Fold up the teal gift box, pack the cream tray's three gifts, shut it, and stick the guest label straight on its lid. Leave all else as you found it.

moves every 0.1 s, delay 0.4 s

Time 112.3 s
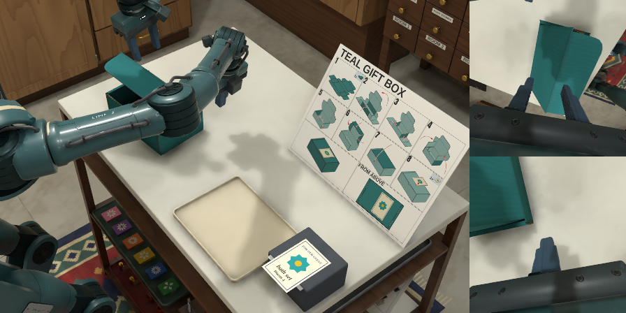C544 R484752555488597522572493569000e466688472 L441722563510599510429514431048e364665580

R465506545503500507500 L486533488500501499500e495507508
R463507543504500507500e485511534 L493519494502500497503
R460510537504500507500e486510526 L497512497507500493500
R459513530504501507500e489511519 L497512497511500489500e497496501
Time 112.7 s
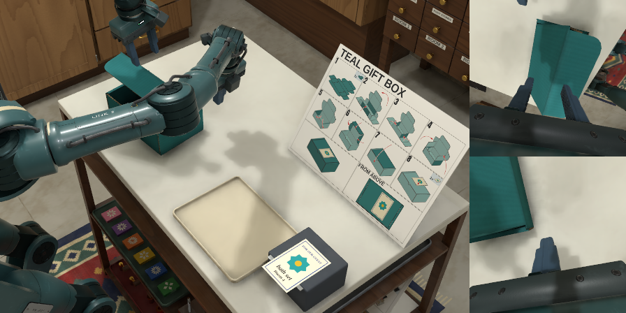C544 R478753562484596524572494569000e465690477 L438729561510599510428514432048e363667582

R467518516504501506500e495513507 L495516496511500488500e496493499
R477519504503500505500e501511497 L495519495510500489497
R489514498 L496519496510500490500
L499517498509500491500
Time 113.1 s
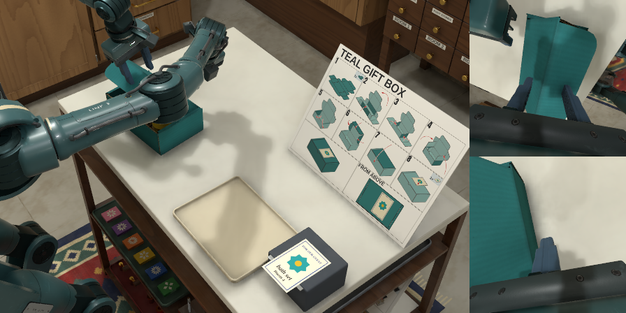C544 R462757578474592529572498569000e458695489 L436736559519596519430527434051e361666584

L500516501506500494500
L502516502503500497496
L502513503507500493500
L502508503511500488500
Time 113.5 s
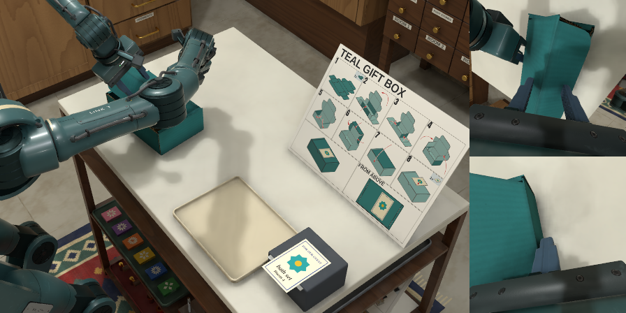C544 R455762579470590531573500569000e459698489 L434743557533589532436546439048e362664582

L502504502509500491497
hold
hold
L501505502503500497500
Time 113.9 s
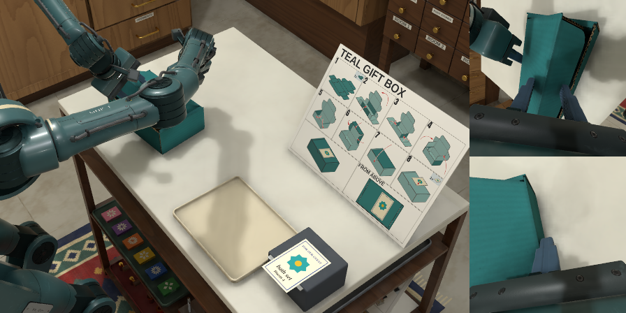C544 R456762579470590531572500569000e459698489 L434748557543581540441559445044e364665580

L501509502505500495500
L500511500504500496500
L498511499500500500508
L496510498493500508500
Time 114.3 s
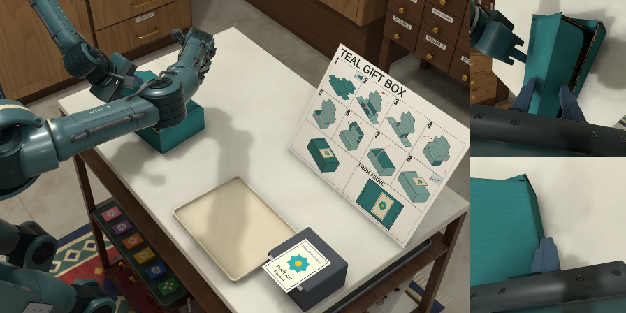C544 R456762579470590531572500569000e459698489 L435749557547577544444564447042e366666579

R500501500 L495507496486499516509
L494507495481499520500e491504510
L493509493481500520500e494509509
L494511494484501516500e497513508
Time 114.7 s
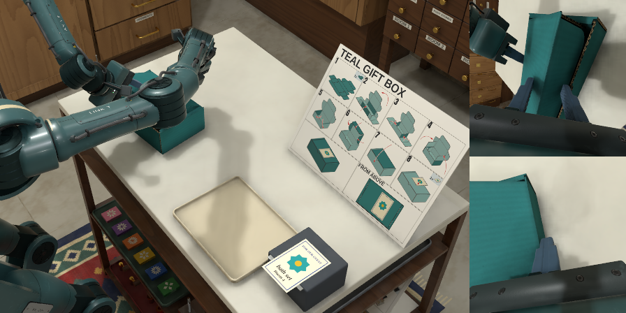C544 R456762579470590531572500569000e459698489 L434753556546577544444564447050e367668579

L495512495488501512500
L497511496491500509500
L498510497493500507500
L499508498495500505500
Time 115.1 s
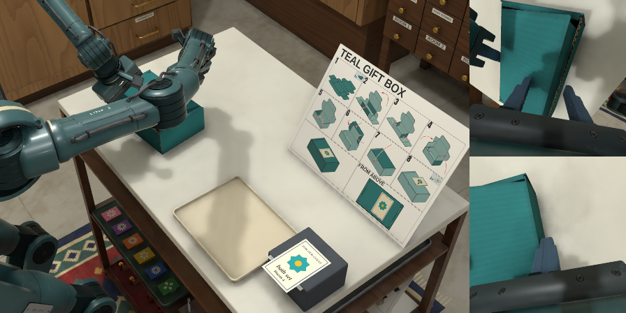C544 R456762578470590531572500569000e459698488 L431756555524594523431533435057e364671583

L500507499
L500507499
L500507500
hold
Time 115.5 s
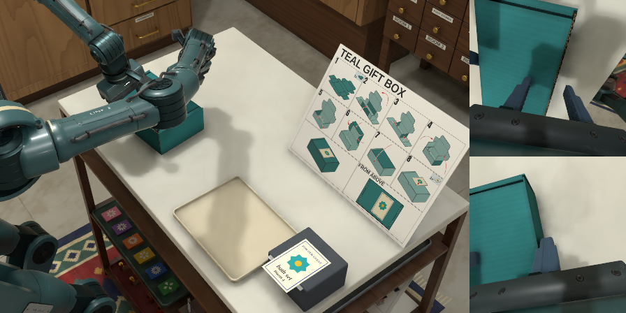C544 R456762579470590531572500569000e459698488 L430760554514598513429519432057e365676584

hold
R503476498501501499500 L499492500
R507453493502501497534 L499478501
R512451476503502494500e517466466 L497466504
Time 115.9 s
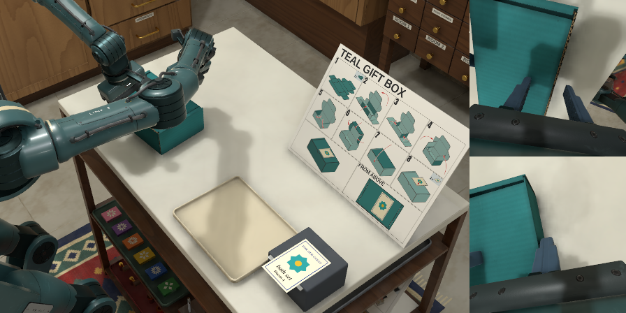C544 R455762578471590531572500569000e459698488 L430761554514598513429519432057e365676584

R514468458503502492500e520471450 L493466508
R517483447504502492500e519477439 L490471515
R518492442504502492500 L487477520
R517495442503502492500 L487484519
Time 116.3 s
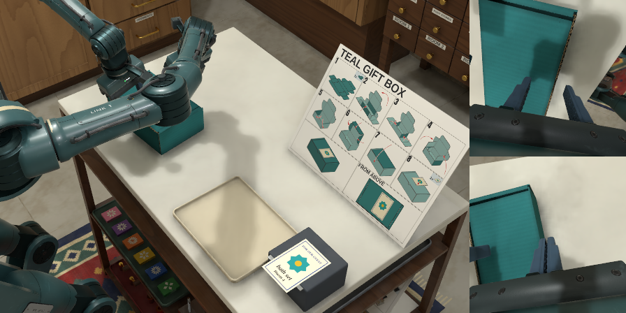C544 R458748574475591534573494568011e463689481 L430753554513598513429518432056e363673585

R517496441503502492500 L491491518499500500460e484494509
R518496441504502491500 L506496524493501499460e488505510
R518496440504503491500 L522500533487501498460
R517496442503502492500 L529503538484501498460
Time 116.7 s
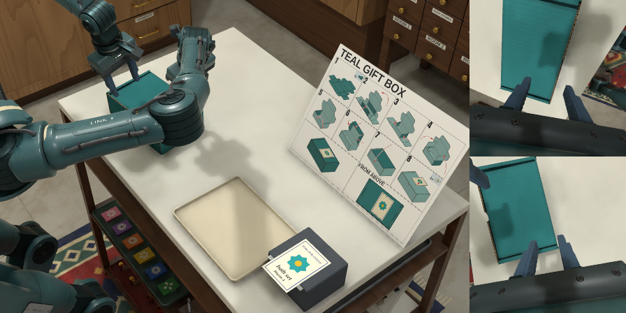C544 R465743551488591540574481564034e469682454 L425743562513598512429518432056e354668590

R518496442503502492500 L529503537484501498464
R518496441503502491500 L525502531486501497500
R518496440503503491500 L518501523490501498500
R518496441504502491500 L510501512495501498500
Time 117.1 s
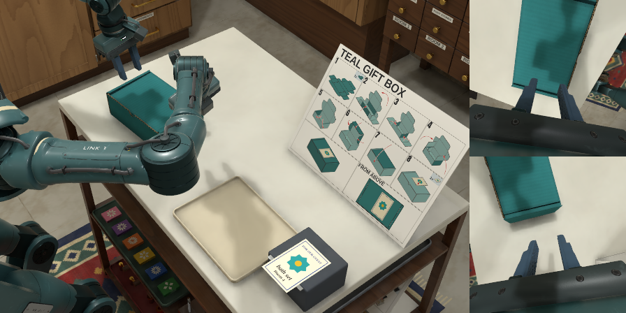C544 R473740526501589546573468560034e466684426 L431742574515599497428509431027e351674594

R519496441504502491500
R518496442503502491500e455524455
R517497442503503491500e452527461
R517499441504503492500e450529468
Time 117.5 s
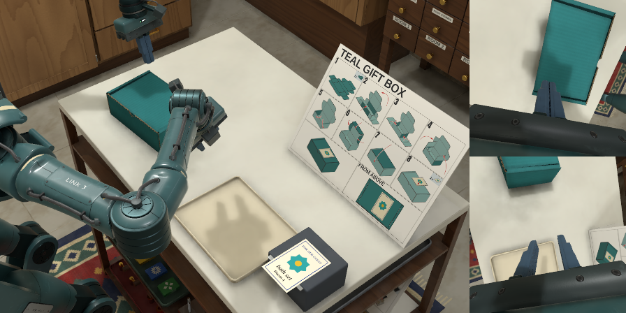C544 R481739501515585551570455555034e454692400 L439743584517597481427500431000e354683594

R518500441504502492500
R518502441504502491500 L500500500
R518503442503503491500e455520485
R518503441503503491500e459521490
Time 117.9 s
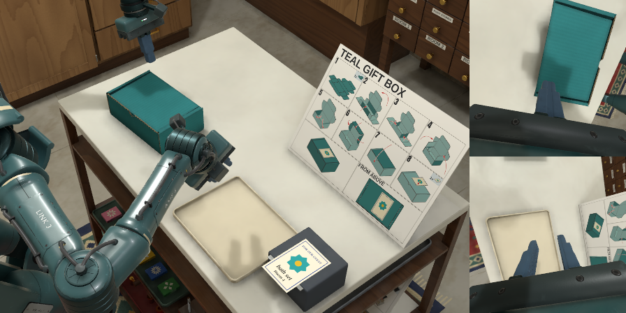C544 R488737476527579555565443550034e433704382 L439743584518597481427500432000e354683594

R518502440504503491500e465520495
R518503440504502491500e470519498
R518503443503502491500e478517501
R514503453503502493500e486513502
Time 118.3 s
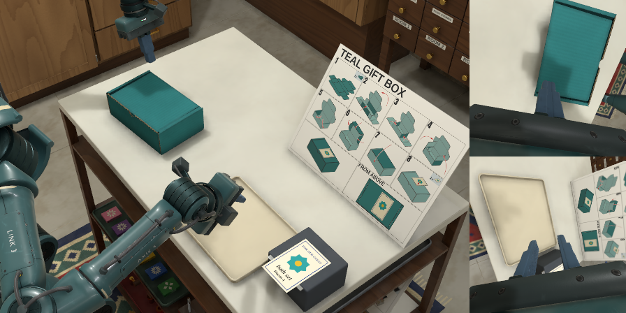C544 R496738451539571558559432544034e414713376 L439743584518597481427501432000e354683594

R511502465502502495500e492510502
R506501481501501497500
R502500494
hold
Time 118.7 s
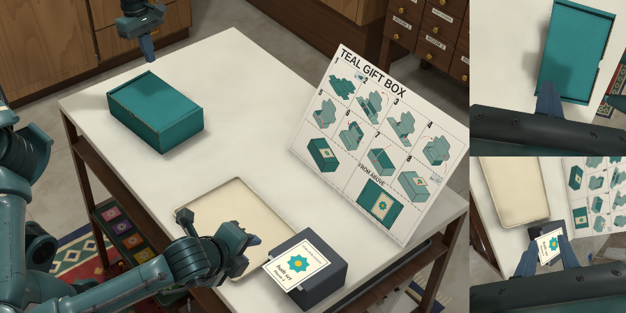C544 R503739427549563560551423538034e404720376 L439743584518597481427501431000e354683594

hold
R502515500
R504531501
R507537502500501500500
R510535504
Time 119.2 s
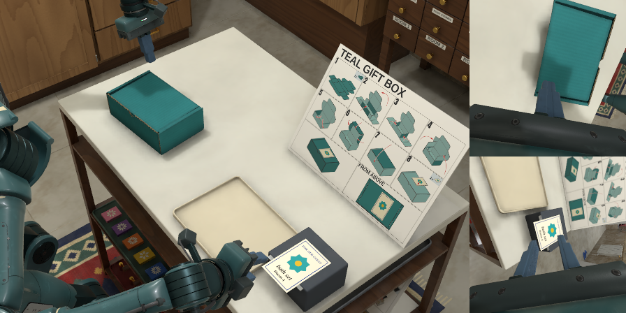C544 R504739422551561561550421537034e403721376 L439743584518597481427501431000e354683594

R516525510
R523515516
R523507516e523500506
R517502512500501500466
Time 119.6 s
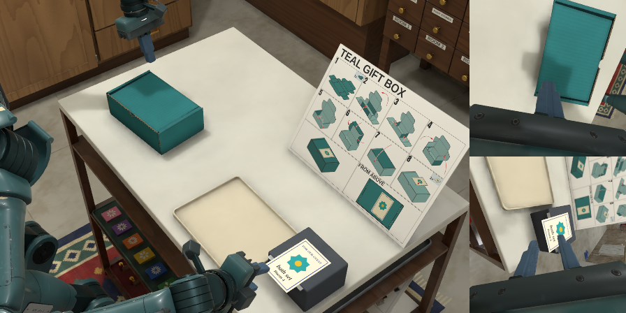C544 R506751423552561560550421537034e404724377 L439743584518597482427501431000e354683594

R509496507
R503492503
R501489502500500499500
R503490502
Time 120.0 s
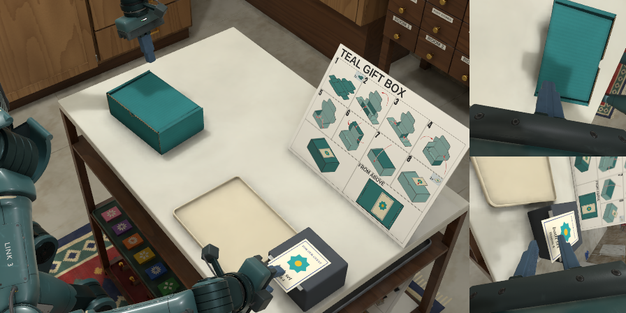C544 R515757429552561560550421537033e413725380 L439743584518597482427501431000e354683594

R502495501
R500497500
R500496501
hold
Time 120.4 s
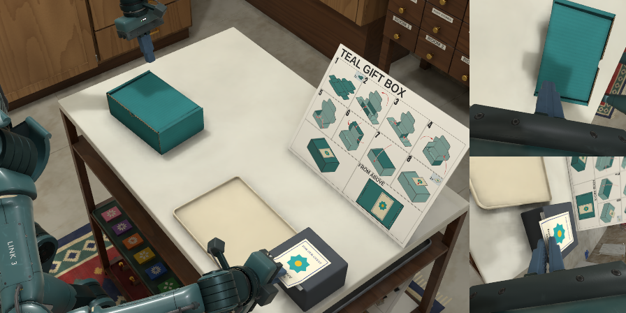C544 R516753430553560560549421536001e414723379 L439743584518597481427501432000e354683594

R500500500
hold
hold
hold
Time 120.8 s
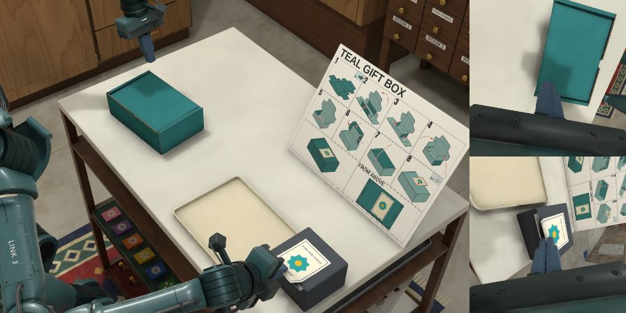C544 R517752430552561560550421536000e415723379 L439743584518597481427501431000e354683594

R501491501
R502480502
R504464504500499499500
R504453508501499499500e510491500
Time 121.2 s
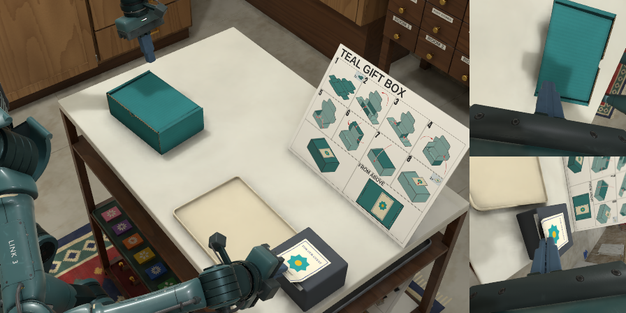C544 R517752430552561560550421536000e415723379 L439743584518597481427501431000e354683594

R497458524502499498500
R489473540502499497500
R483489550502499497500
R481497554503499497500e503497500
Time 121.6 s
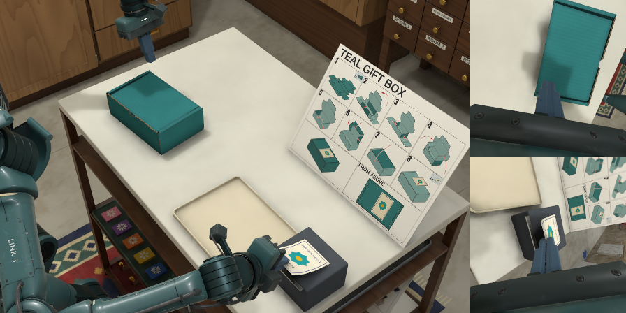C544 R518741431552560560549421537000e417719379 L439743584518597481427501432000e354683594

R480501555503498497500e507498502
R479501555503498497500e511495503
R479502556503498498500e516492504
R479502554502498498500e521492507
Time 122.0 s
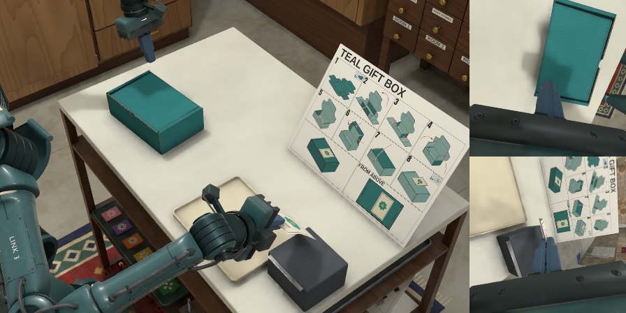C544 R513731448554556563545418535000e419717378 L439743584518597481427501431000e354683594

R480502554502499497500
R480501555503499497500e532480512
R479501555503499497500e539470518
R479502555502499497500e544464524
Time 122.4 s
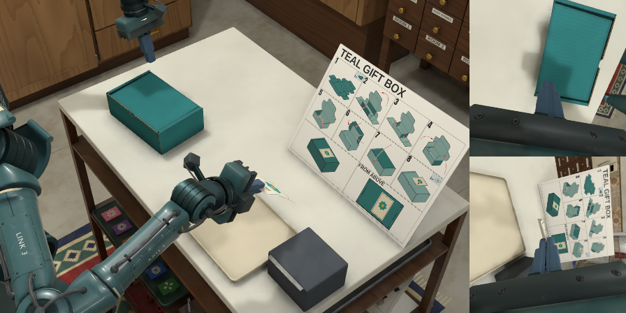C544 R504732472554552566541415533000e426714380 L439743584518597482427501431000e354683594

R479502554503499497500e547461534
R478501554503499498500e547462543
R472502549503499498500e540475547 Le500500500
R465502546503499497500e535486549
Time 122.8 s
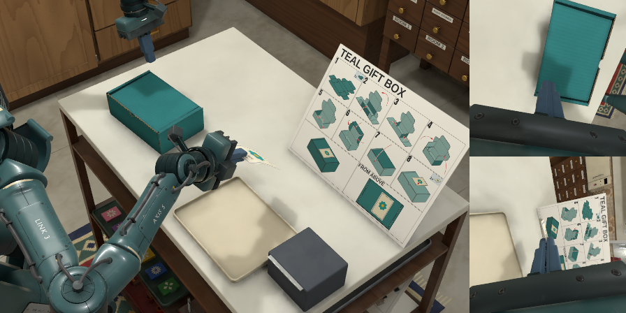C544 R495733495555547568537412531000e441703388 L439743584518597482427501431000e354683594

R459503542503498498500e530491552
R456502539503498497500e527492557
R455503536502499497500
R454504536502499497500
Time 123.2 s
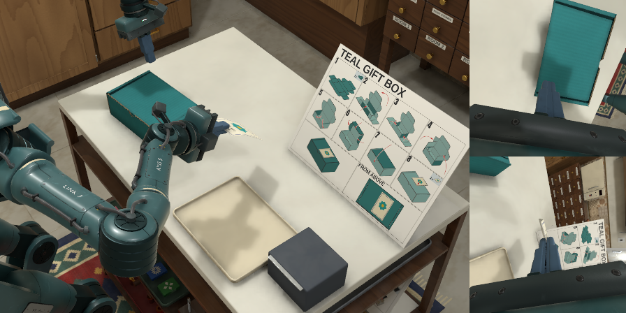C544 R484734517556543571533410528000e459691407 L439743584518597481427501431000e354683594

R455504536502498497500
R454504537503498497500e505509574
R455504537503499497500e498511575
R457506535502499498500e491512571
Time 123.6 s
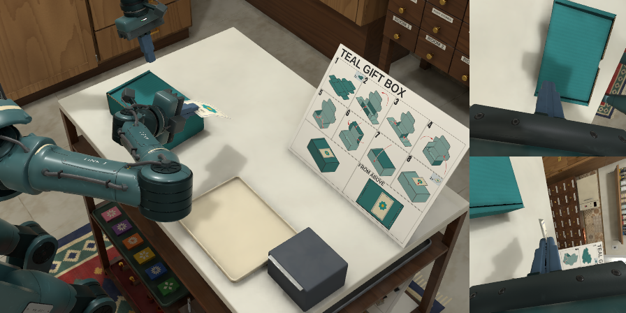C544 R466735533556538574529408526000e469690433 L439743584518597482427501431000e354683594

R466515527501499498500
R477522518501499498500 L501500499
R487524508 L503504490501500501500e506496496
R494522501 L505508480501500502500
